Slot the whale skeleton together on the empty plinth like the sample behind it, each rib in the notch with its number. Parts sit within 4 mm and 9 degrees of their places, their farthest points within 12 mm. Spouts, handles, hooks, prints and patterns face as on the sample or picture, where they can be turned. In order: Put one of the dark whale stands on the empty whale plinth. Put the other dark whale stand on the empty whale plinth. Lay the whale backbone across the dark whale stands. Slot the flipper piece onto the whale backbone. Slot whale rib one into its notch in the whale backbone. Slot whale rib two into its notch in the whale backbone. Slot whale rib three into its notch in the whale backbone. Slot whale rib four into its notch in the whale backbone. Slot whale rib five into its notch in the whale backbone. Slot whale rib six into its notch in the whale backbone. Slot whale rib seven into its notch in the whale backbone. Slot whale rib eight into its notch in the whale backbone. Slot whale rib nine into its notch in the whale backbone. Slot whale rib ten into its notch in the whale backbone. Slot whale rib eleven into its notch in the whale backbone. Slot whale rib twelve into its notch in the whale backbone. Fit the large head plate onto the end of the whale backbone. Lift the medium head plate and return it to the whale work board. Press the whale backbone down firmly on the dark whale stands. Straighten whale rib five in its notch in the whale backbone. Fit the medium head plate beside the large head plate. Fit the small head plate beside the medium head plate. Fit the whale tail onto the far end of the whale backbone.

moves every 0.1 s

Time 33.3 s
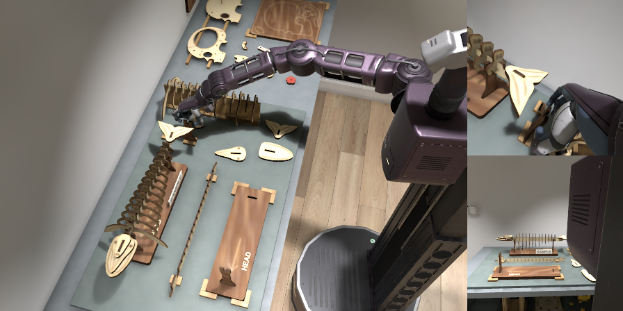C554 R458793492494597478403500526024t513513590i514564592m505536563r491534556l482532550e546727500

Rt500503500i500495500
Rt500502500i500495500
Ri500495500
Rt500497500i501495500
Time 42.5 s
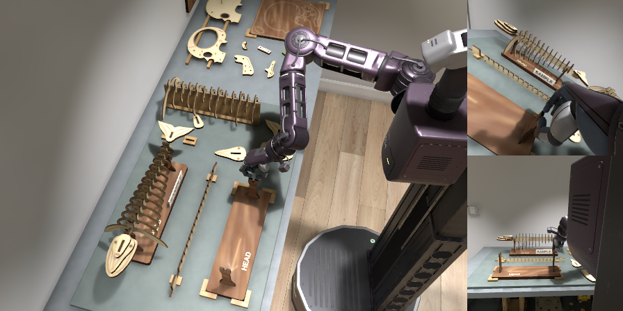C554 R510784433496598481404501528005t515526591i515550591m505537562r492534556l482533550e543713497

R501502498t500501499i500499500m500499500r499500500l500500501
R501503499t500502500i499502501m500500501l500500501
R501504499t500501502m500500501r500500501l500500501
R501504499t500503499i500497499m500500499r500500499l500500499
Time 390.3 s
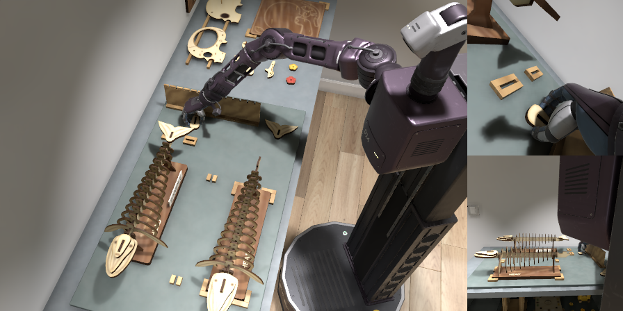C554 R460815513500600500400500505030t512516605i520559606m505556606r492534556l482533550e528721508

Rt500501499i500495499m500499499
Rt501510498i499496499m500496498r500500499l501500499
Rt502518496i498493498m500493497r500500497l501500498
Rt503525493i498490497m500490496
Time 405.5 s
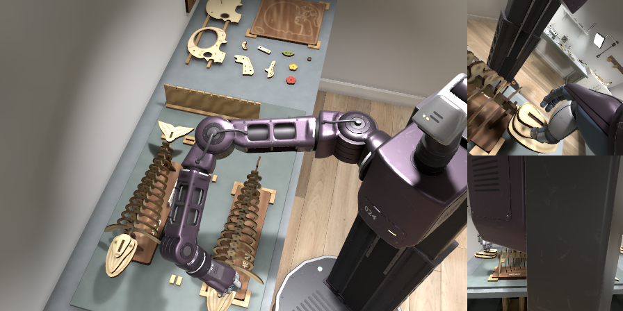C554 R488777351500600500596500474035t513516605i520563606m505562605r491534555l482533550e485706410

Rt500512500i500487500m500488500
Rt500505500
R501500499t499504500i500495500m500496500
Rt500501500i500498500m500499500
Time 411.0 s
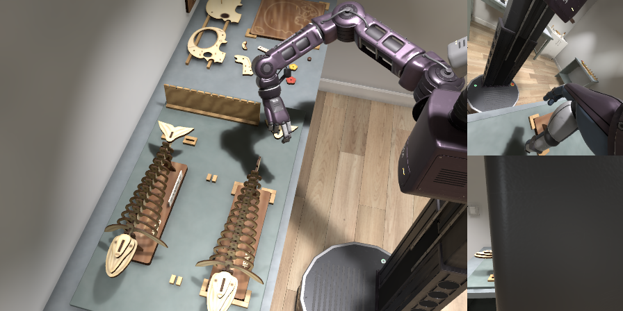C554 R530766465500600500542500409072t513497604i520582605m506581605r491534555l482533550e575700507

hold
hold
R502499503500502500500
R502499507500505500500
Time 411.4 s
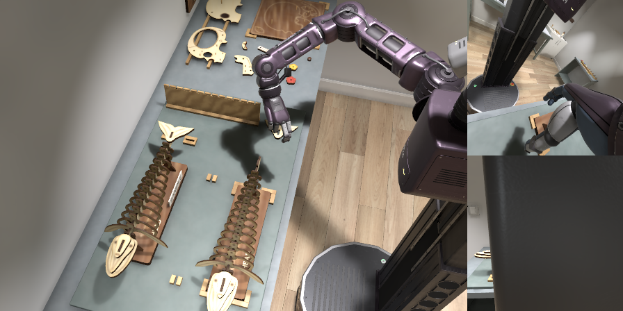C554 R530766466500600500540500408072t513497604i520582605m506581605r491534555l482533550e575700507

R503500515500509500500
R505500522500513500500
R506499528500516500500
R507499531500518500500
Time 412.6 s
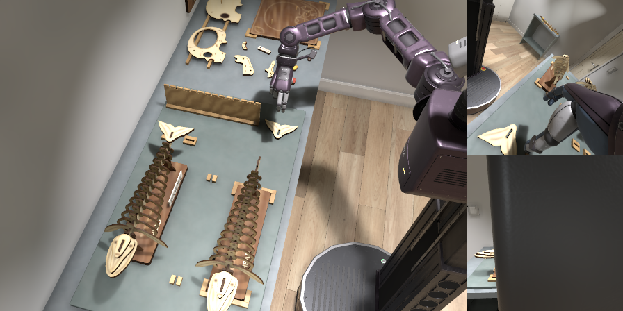C554 R536775501500600500473500404072t513497604i520582605m506581605r491534555l482533550e599703518

R501550504
R500550500500501500500e484521492
R500547499
R500540499
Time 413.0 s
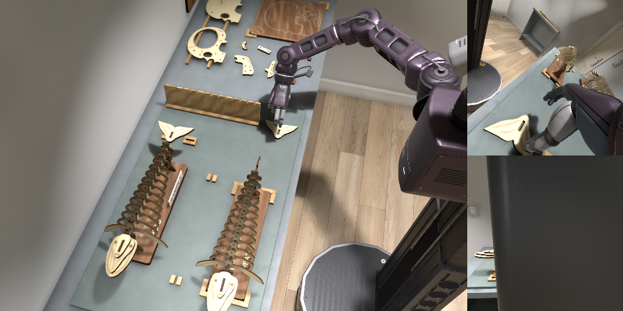C554 R536795502500600500472500404072t513497604i520582605m506581605r491534555l482533550e593712515

R501530499
R501518499
R501508499
hold
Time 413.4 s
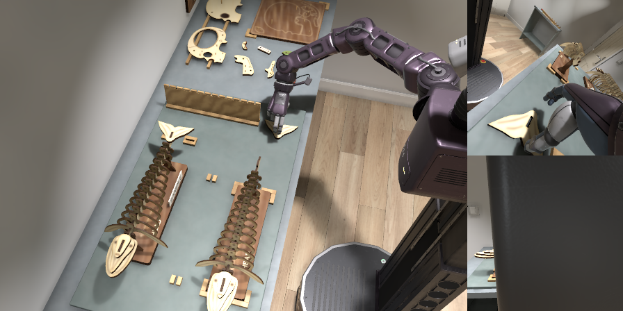C554 R536802502500600500472500404072t513497604i520582605m506581605r491534555l482533550e591718513

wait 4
R500499499
hold
hold
R500499498
hold
hold
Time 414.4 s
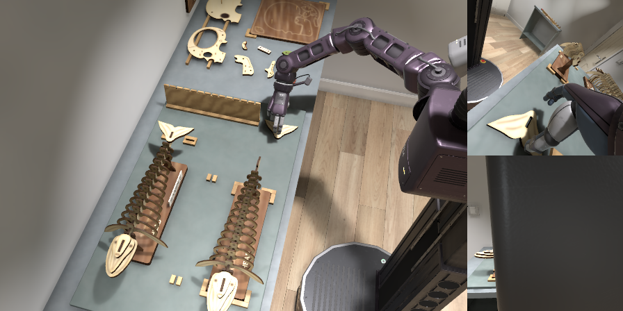C554 R536802502500600500472500404072t513497604i520582605m506581605r491534555l482533550e591718513

R500503499
R500508499
R500515499e498515495
R501520499e497520493
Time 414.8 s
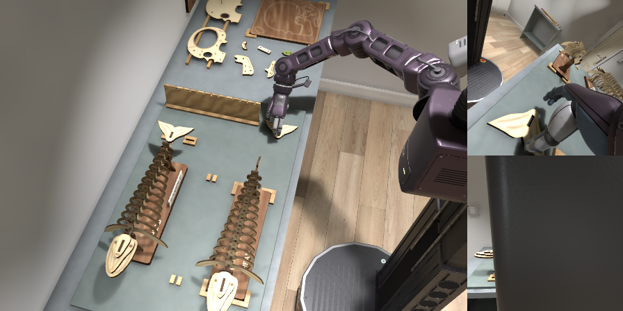C554 R536806502500600500472500404072t513497604i520582605m506581605r491534555l482533550e590721512

R501521499e496520492
R500518499e496518491
R500514499
R501510499
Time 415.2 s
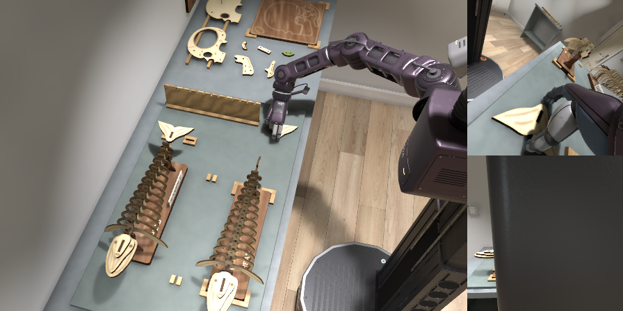C554 R536814502500600500471500404072t513497604i520582605m506581605r491534555l482533550e588729508

hold
R501501499
hold
hold
Rt500505500i500493500m500495500
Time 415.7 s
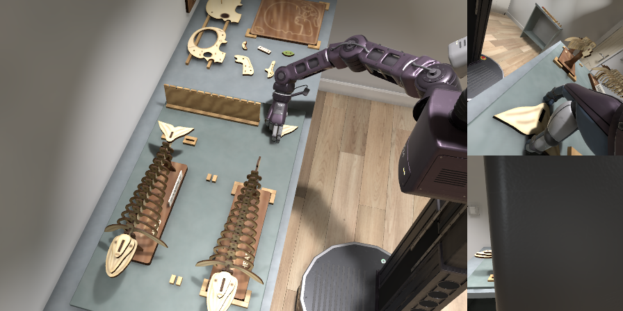C554 R536815502500600500471499404072t513497604i520582605m506581605r491534555l482533550e588730507

hold
Rt500505500i500494500
Rt500505500i500494500m500495500
Rt500505500i500493500m500494500
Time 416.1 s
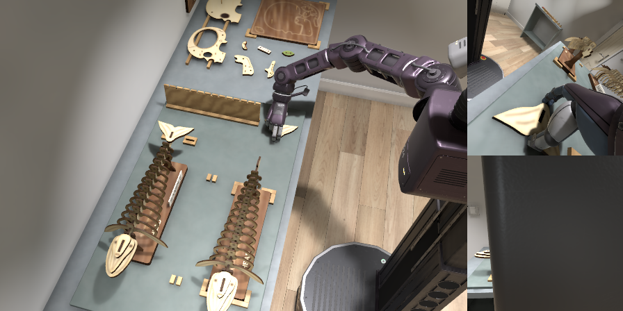C554 R536815502500600500472499404061t513503604i520573605m506580605r491534555l482533550e588730507

Rt500505500m500499500
Rt500502500i500499500
Rt500508500i499496500m500496500
Rt501517499i499492500m500491500r500500497l500500498
Rt501523498i499488499m500488499
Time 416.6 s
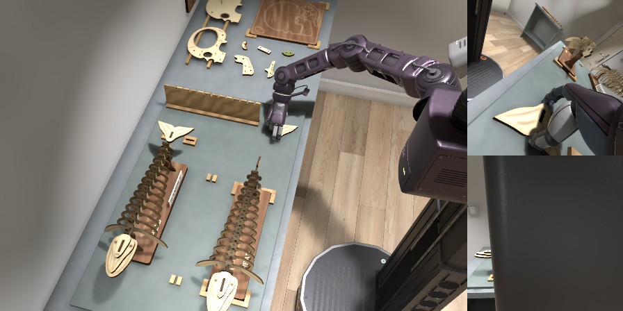C554 R536815502500600500472500404055t512506604i520572605m506575605r491534554l482533549e588730507

Rl501500498
Rt502523497i499483498m500493499r500500498l501500498
Rt502523497r500500498
Rm500494500r500500498l500500498
Rr500500498l500500498
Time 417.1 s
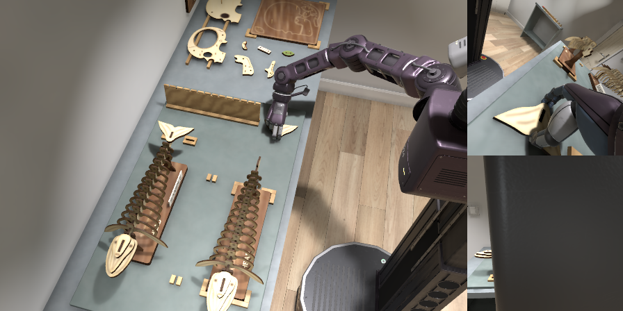C554 R536815502500600500471500404052t513507604i521571605m506572605r491534551l483533546e588730508

R501500499
R501497499r500500498l500501498
R501492499
R500481499
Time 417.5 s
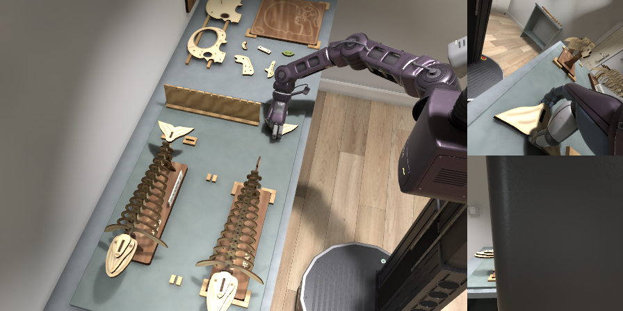C554 R536813502500600500471500404052t512507604i521571605m505572605r492534549l482534544e589729508

R500468498t502523497r500501498l500501499
R501458499
R501451499
R501448498e515470513
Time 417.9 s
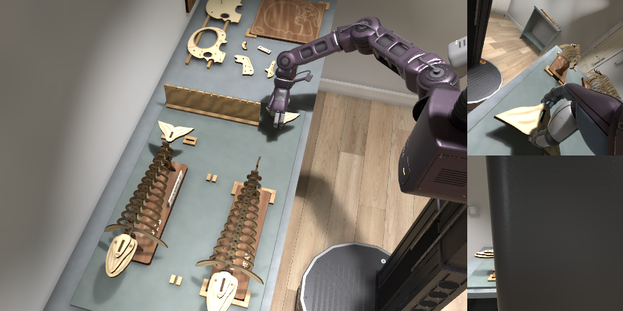C554 R536795502500600500472500404052t512507604i521571605m505572605r492535547l482534543e595719514

R500447498e512471511
R500448497
R499450495500499499500
R495455486
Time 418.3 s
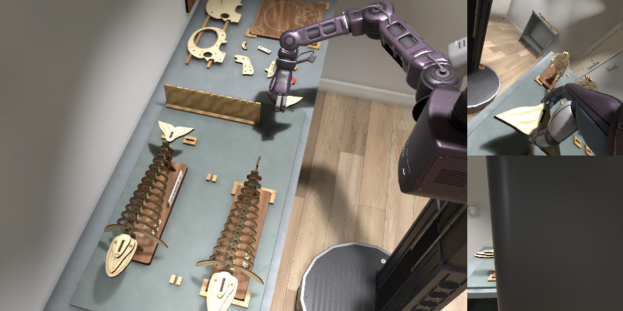C554 R535774501500600501472501404052t512507604i521571605m505572605r492535547l482534543e600708518

R490465473
R485477461
R481489454
R480496451e475496492
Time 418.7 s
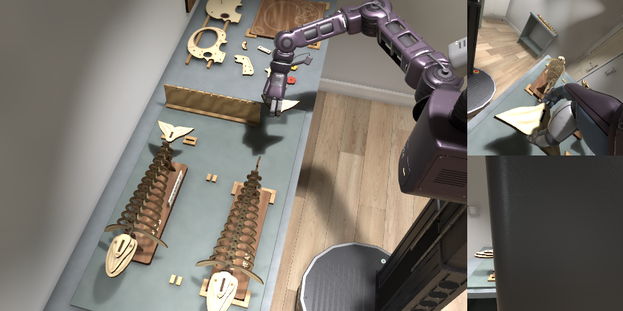C554 R529766485501600501472501404052t512507604i521571605m505572605r492535547l482534543e597705517

R481499451t503523497i497484498r500501499l500501499
R481500452499499500500
R482500451
R481501451
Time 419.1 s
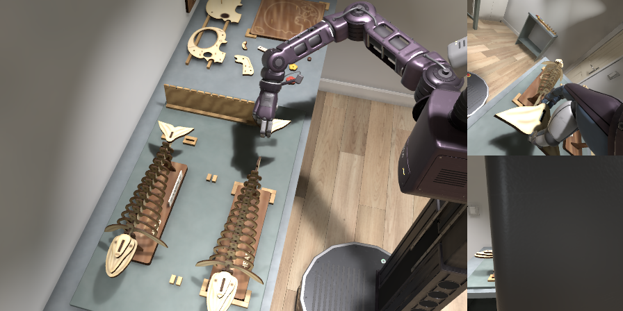C554 R521766465501600500473500404052t513507605i521571605m505572605r492536547l481535542e584704512

R481504452e470500482
R484513458e470503480
R489523469
R494526481
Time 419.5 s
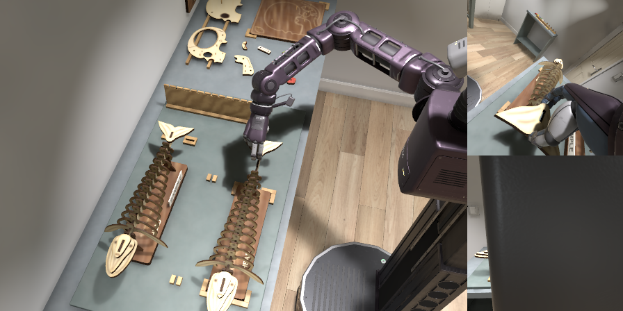C554 R514773450501600500473500404052t513507605i520571605m505572605r492536547l481535542e573706504

R498521491500500501500
R500512497
hold
hold
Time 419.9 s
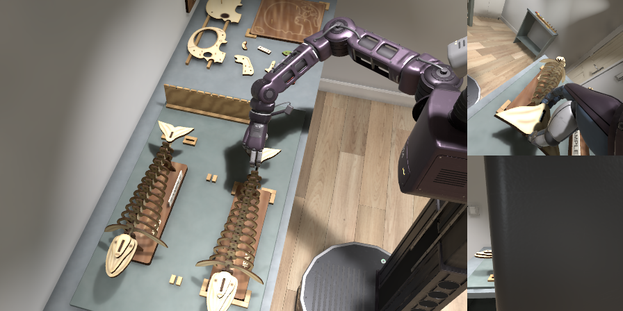C554 R514777449500600500473500404052t513507605i520571605m505572605r492536547l481535542e571710502

hold
R501503499501499501500
R500507500501498502500
R500508500500498498500
R499506499498500494500
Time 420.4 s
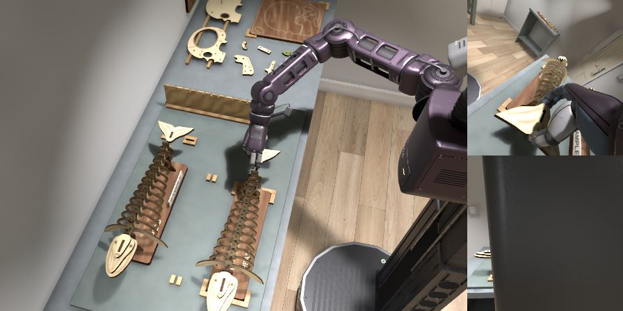C554 R514780449500600501475501403052t513507605i520571605m505572605r492536547l481535542e570711502

R499505499498500491500
R499505499498500491500
R500503499
R501502498499500498500
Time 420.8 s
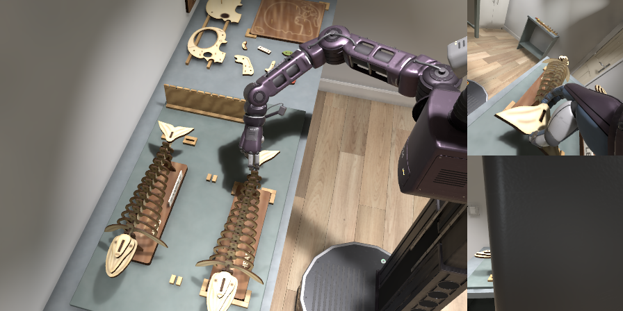C554 R513782449511599497475500403052t513507605i520571605m505572605r492536547l481535542e568714499

R503502499
R503502498
R504502498501500501500
R504502498501500502500
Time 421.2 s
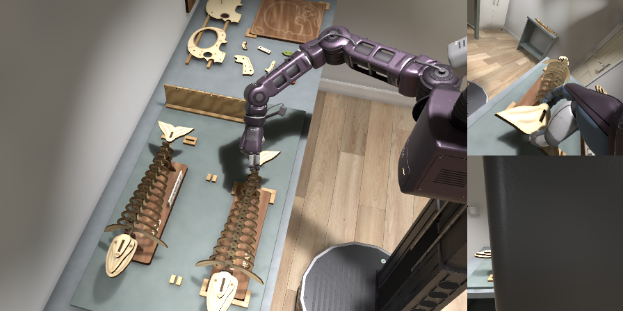C554 R514782449511599497475500403052t513507605i520571605m505572605r492536547l481535542e568714499

hold
R502501499
hold
hold
R502502499501499502500t501523497m502493499r500501500
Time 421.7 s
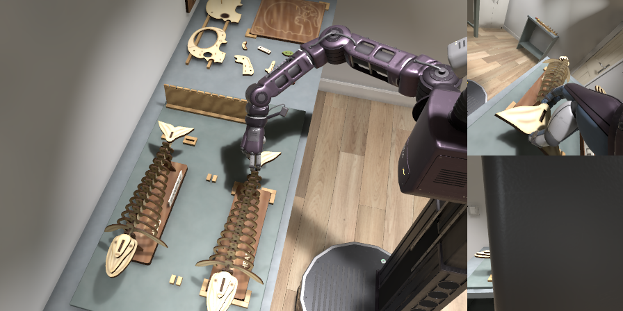C554 R514782448510599497475500403052t513507605i520571605m505572605r492536547l481535542e568714500

R503503499502498505500
R503504499503498506500
R502504499503499506500e504496504
R501504499502500505500e503498503
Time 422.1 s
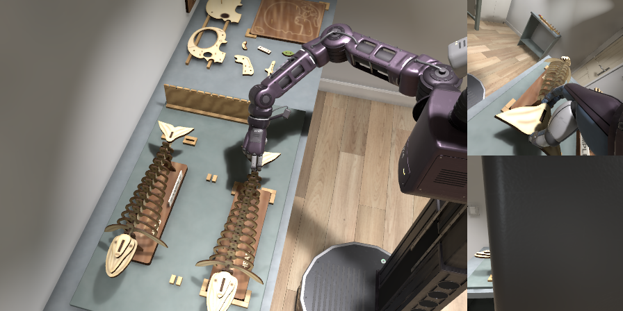C554 R515783448502600500477501403052t512507604i520571605m506573605r492536547l482535542e570714501

R501504499e501499501
R501504499
hold
hold
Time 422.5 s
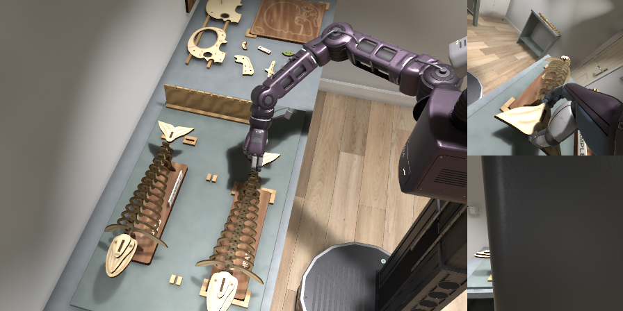C554 R515783448500600500477500403052t512507604i520571605m506572605r492536547l482535542e570713501

R501504500499501500500
R501505501498502500500
R501506501498502499500
R501506500
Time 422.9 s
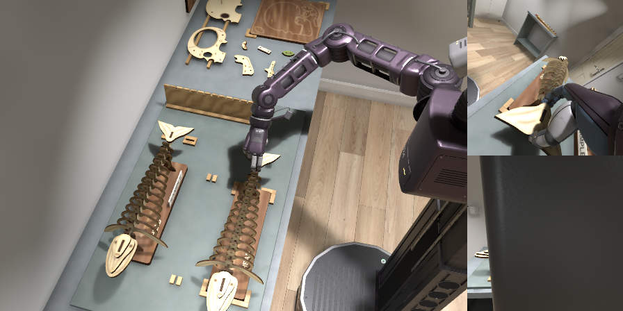C554 R515784449500600497475497403052t512507604i520571605m506572605r492536547l482535542e571715502

hold
R501505500501500500500
Rt503523497
hold
Rt503517498i498488499m500495500
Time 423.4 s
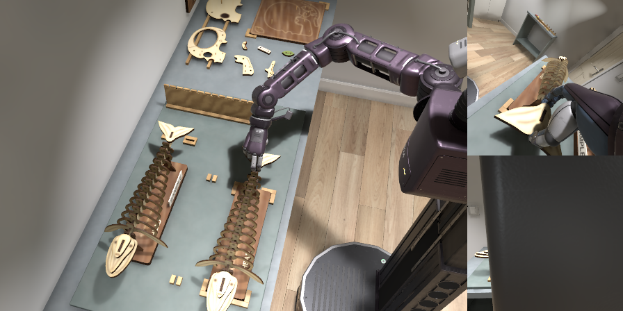C554 R514784449500600496474497403052t513507604i521571605m506572604r492536547l482535542e571715502

R501503501t501506500i499496500m500498500
R502502501t500499500i500501500m500501500
R501501502t499497500i500503500m500503500
R501499502t500496500i500503500m500504500
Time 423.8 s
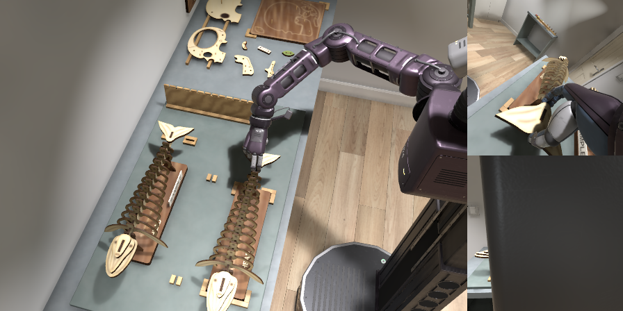C554 R515784449500600497475497403057t512506604i521574605m506574604r492536547l482535542e571715502

R502495502
R502491501
R501488500m501500500
R500488499t500499500
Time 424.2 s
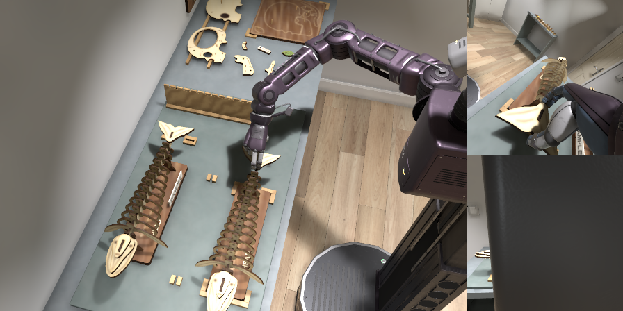C554 R515781450500600497475498403061t513503604i521575605m506577604r492536547l482535542e572713503

R500492498i499500500m500498500r500500501l500499501
Rm499498501r500498505l501498504
R501499498r500499504l500499503
Rt500501500r500498506l501499505
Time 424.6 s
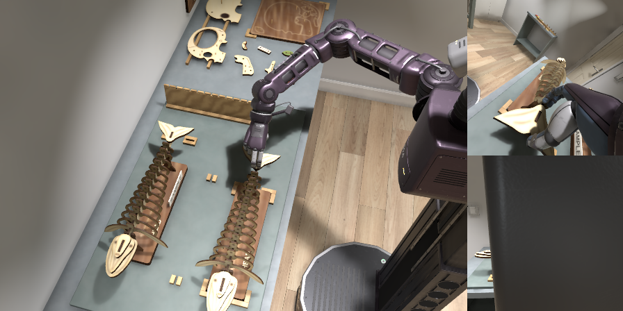C554 R515779450500600497474498403061t513502604i520576605m506576605r492535551l482534545e572712503

R501500498t500506500i500492500m500494500r500499505l500499505
R500500495501500500500t500512500i500486500m500488500
R499500492503501500500t500512500m500488500
R499500493t500511500i500488500m500488500
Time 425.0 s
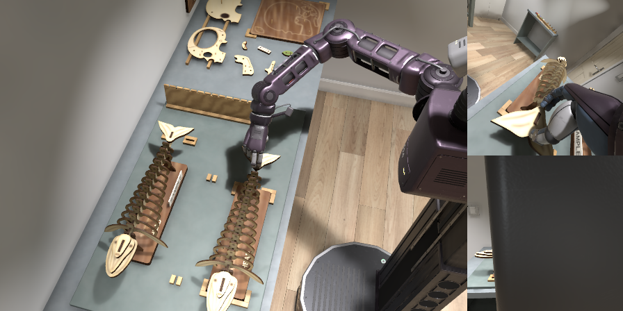C554 R514779448500600500474500404038t513513605i520563605m506564605r492534555l482533550e571711502

Rt500510500i500496500m500495500
Rt500503500i500496500m500495500
Rt500503500i500498500m500497500
Ri500499500m500498500
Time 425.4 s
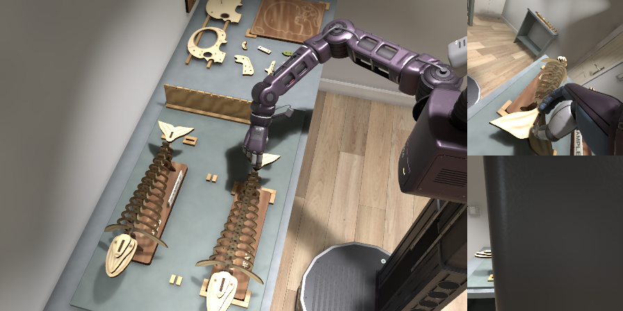C554 R514780448500600500474500404027t513519605i520558605m506558605r492534555l482533550e571711502

Rt501509498i500496499m500496498r500500499l501500499
Rt500504499i500499500m500498499r499500500l501500500
Rt501510497i499495499m500494498r500500499l500500499
Rt500501500i500501500m500500501r500500501l500500501
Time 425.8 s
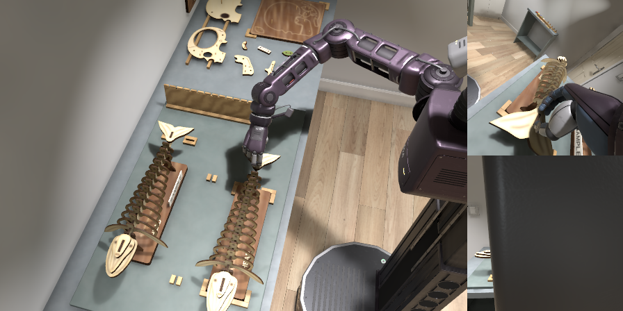C554 R514780448500600500474500404016t513526603i519555604m506554604r492534555l482533549e571711502

Rt499497501i500501500m500502501
R500501499t499494502i501503501
R500503499
R501505499
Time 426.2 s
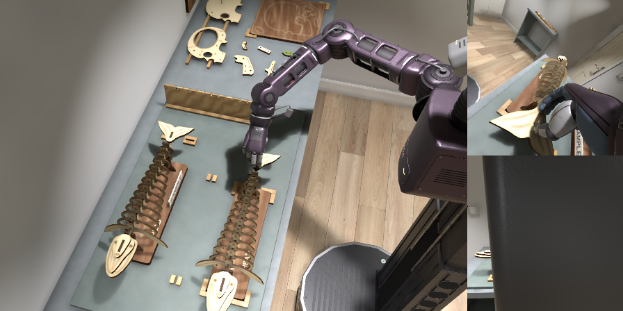C554 R514781448500600500474500404023t512522604i520557605m506557605r492534556l482533550e570712502

R501505499
R501504498
R501503499
R501504499
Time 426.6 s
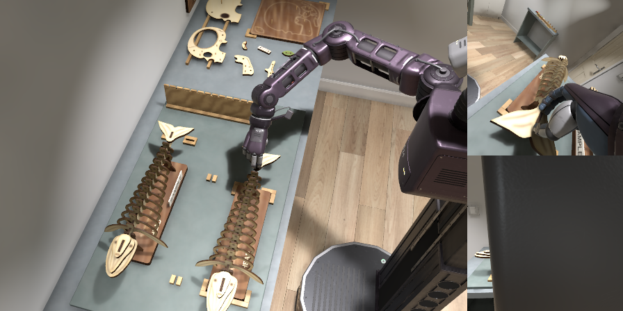C554 R514782448500600500474500404023t512521605i520557605m505557605r492534556l482533550e570713502

R500504499i499500500
R501504499m500500501
hold
hold
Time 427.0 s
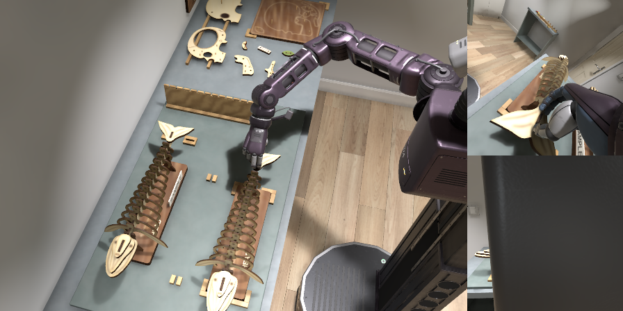C554 R514782448500600500474500404023t512521605i519557605m505556605r492534556l482533550e570713501

Rt501501500m500501501
hold
R501501499m500502501
R501496499t501502500
R501488499i501500500e500491502
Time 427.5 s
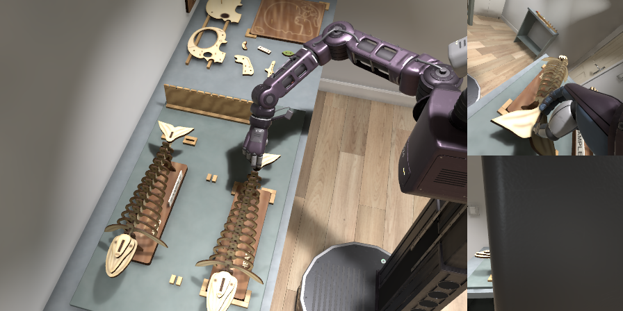C554 R514782448500600500474500404023t512521605i519557605m505557606r492534556l482533550e570713502

R500478499e500485503
R501476499t500499500m500500499
R501481499m500499499
R501488499
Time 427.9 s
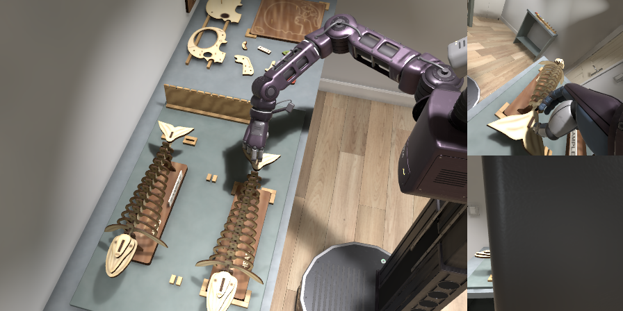C554 R514773448500600500474500404023t513522605i520557605m505558605r492534556l482533550e571707503

hold
hold
hold
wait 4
R500501496
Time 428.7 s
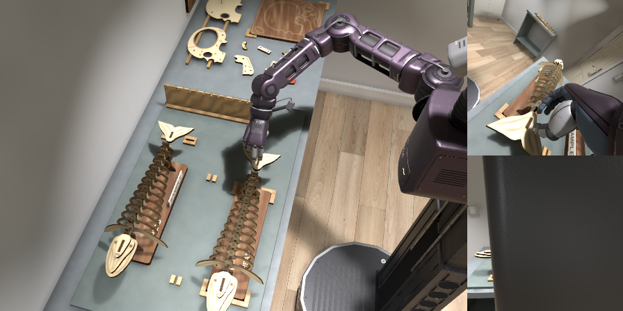C554 R514772448500600500474500404023t513521605i520557605m505557605r492534556l482533550e571707503

R498501493
R496502488
R493503485
R493506484
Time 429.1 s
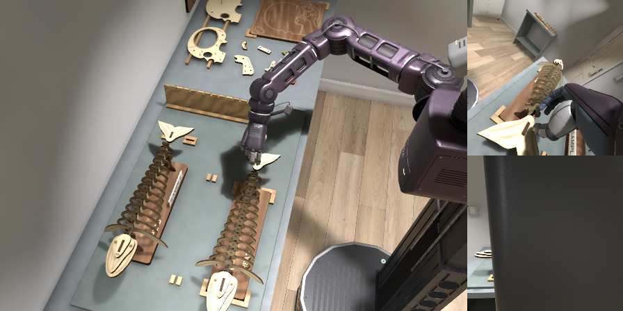C554 R512773444500600500474500404023t513521605i520557605m505557605r492534556l482533550e568708501

R494507485
R496507490
R499505496
R501504499
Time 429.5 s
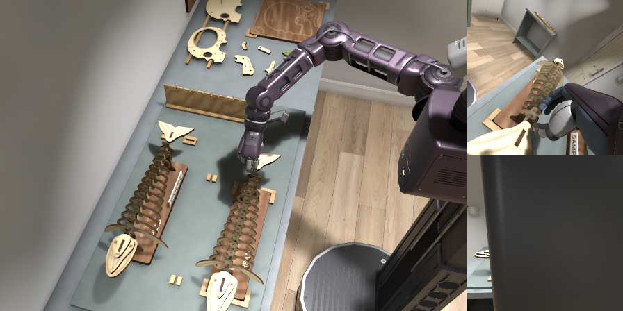C554 R510776440500600500474500404023t513521605i520557605m505557605r492534556l482533550e565710498

hold
R501503500
R501504500
R501504500i499501500
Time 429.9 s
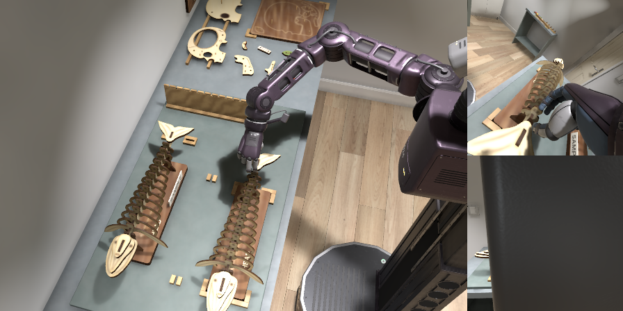C554 R510777440500600500474500404023t513521605i520557605m505557605r492534556l482533550e566710498

R501504500
R501505500
R501506500i500501501
hold
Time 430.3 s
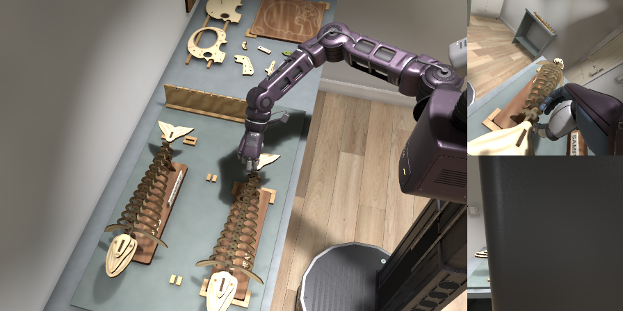C554 R510777440500600499473499404023t513521605i519556604m505557605r492534556l482533550e566711498

hold
Ri500503502
Ri501504502
R501506501
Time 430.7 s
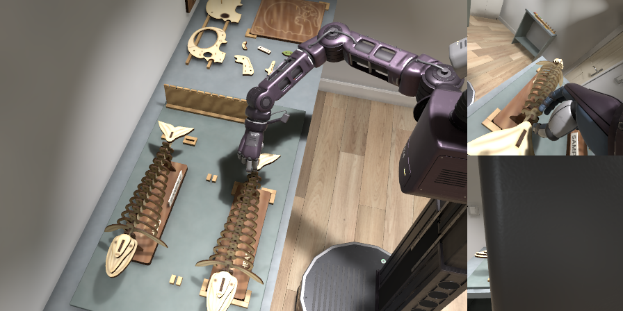C554 R510777440500600499473499404022t513521605i519555605m505557605r492534556l482533550e566711498

R501505501i501505501
R501503501i501505501
R501500500i501505501
R501496499e500493501
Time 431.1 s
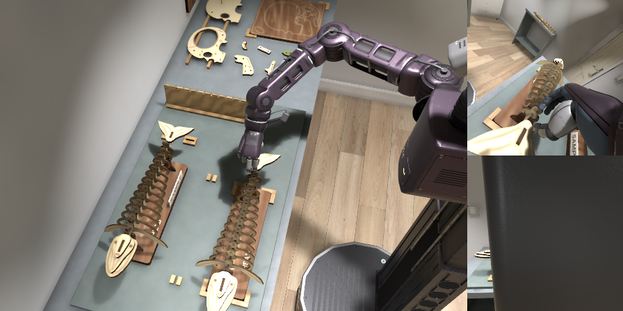C554 R510776441500600500474500404024t513521605i520558606m505557605r492534556l482533550e566710498

R501492499e498491500
R501489499i500499500
R501490499i499498499
R501492499i499497499
